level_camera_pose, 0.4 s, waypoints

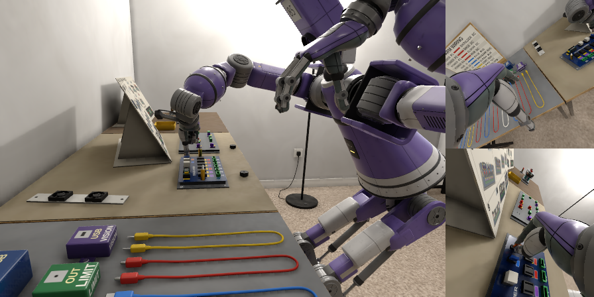R -118 274 952, -1 99 12, 0 -12 99, 0, tips 13 38 124, 19 51 125, 6 45 63, -10 43 56. L 161 58 520, 0 100 0, 99 0 11, 96, tips 15 12 123, 21 -106 124, 4 -106 125, -13 -107 122. Base. Camera 317, 0 26 96, 100 -1 0
R471568488499599512500488599000t500500500i500500500m500500500r500500500 L540514380500600500599500511096t500500500i500500500m500500500r500500500 B500500500

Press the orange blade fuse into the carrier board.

R470569489500599512500488599000t505511496i501488495m500499500
